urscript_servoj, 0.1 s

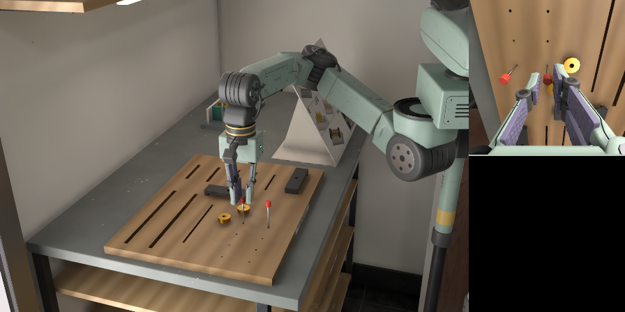R joints 56 108 -73 119 -66 95 -8, 616 55 94, 0 0 -100, 96 -27 0, 18. Torso joints 615. Base. Camera 537 1134 690, 8 -90 -42, -100 -7 -3
servoj([0.9689, 1.8818, -1.2820, 2.0692, -1.1569, 1.6618, -0.1357])
rq_move(217)
set_torso([0.615])
set_base([0.000, 0.000, 0.0000])

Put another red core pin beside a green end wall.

rq_move(254)
